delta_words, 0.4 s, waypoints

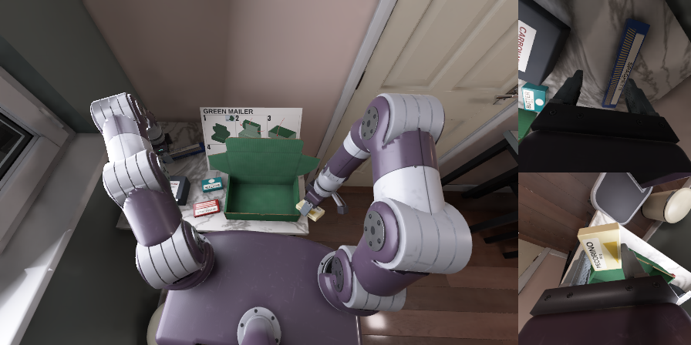R 186 721 276, -16 98 -13, -74 -21 -64, 55. L -405 749 539, -6 99 12, -39 -13 91, 75. Base. Camera 1642, 0 86 51, 100 0 0

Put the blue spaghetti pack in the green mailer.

R left 17 down 1 away 8 tipaway 1 ccw 7 tipleft 2 close 10 L left 2 down 13 away 42 tipaway 2 cw 3 B500500500
